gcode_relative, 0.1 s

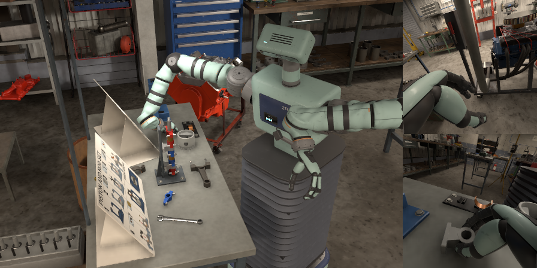R 208 -580 18, -31 -46 -83, -82 57 0, 25, tips 13 19 105, 21 56 106, 5 59 105. L 450 342 336, 48 -1 -88, -1 -100 1, 38, tips 13 -14 105, 20 -65 105, 5 -64 106. Base. Camera 1229 813 1074, -56 -63 -53, -74 67 -2

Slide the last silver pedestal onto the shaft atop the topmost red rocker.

T1 G91 G1 X0.0 Y0.0 Z0.0 A0.0 B0.0 C0.0 S8.1
T1 M100 (thumb) 0.9 6.7 -3.2
T1 M100 (index) -1.0 -3.5 -1.0
T1 M100 (middle) -0.4 -3.8 -1.3
T2 G91 G1 X0.0 Y0.0 Z0.0 A0.0 B0.0 C0.0 S38.1
